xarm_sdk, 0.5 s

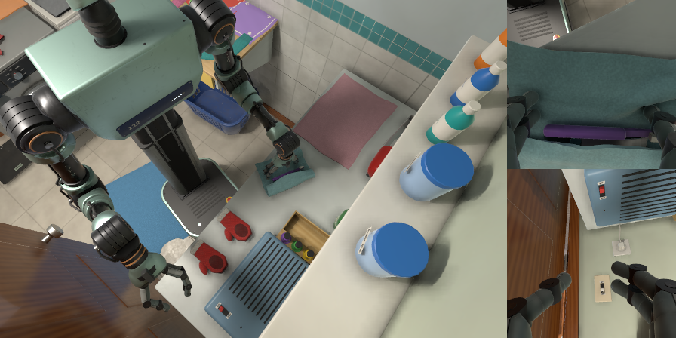R 511 -261 1211, 77 0 -64, 0 100 0, 45, tips 0 -32 145, 12 31 146, -12 30 146. L 344 302 878, 1 0 -100, 27 96 0, 120, tips 0 70 145, 12 -68 146, -12 -68 146. Base. Camera 617 -85 2033, -28 24 -93, 65 76 0
right.set_servo_cartesian([510.9, -260.7, 1211.2, 179.9, 49.9, 180.0])
right.set_gripper_position(305)
right.move_thumb(0.0, -32.0, 145.2)
right.move_index(11.5, 30.6, 146.5)
right.move_middle(-11.5, 30.1, 146.4)
left.set_servo_cartesian([344.1, 301.9, 877.5, -179.8, 0.4, 164.2])
left.set_gripper_position(811)
left.move_thumb(0.0, 69.6, 145.5)
left.move_index(11.5, -67.9, 146.2)
left.move_middle(-11.5, -67.7, 146.3)
base.move(0.0, 0.0, 0.0)

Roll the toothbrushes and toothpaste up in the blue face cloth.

right.set_servo_cartesian([511.1, -260.3, 1211.1, 180.0, 49.9, 180.0])
right.set_gripper_position(306)
right.move_thumb(0.0, -32.1, 145.2)
right.move_index(11.5, 31.0, 146.8)
right.move_middle(-11.5, 31.1, 146.1)
left.set_servo_cartesian([325.6, 303.5, 875.8, -179.8, 0.0, 177.5])
left.set_gripper_position(800)
left.move_thumb(0.0, 67.8, 146.1)
left.move_index(11.5, -67.7, 147.0)
left.move_middle(-11.5, -67.3, 146.8)
base.move(-0.1, 0.2, 0.0)
